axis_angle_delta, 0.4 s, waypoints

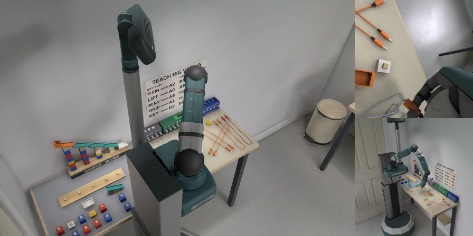R 296 327 116, -38 32 -87, 12 -91 -39, 0, tips 17 36 105, 19 56 106, 7 44 63. Base. Camera -377 -557 1449, 39 58 -71, 84 -55 1

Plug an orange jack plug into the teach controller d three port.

position: 1.5 4.4 1.1; rotation: 0.41 0.03 0.91 26.0; thumb: 0.2 1.3 -0.7; index: 0.3 -1.2 -0.7; middle: 0.0 0.0 0.0
base: 0.0 0.0 0.0
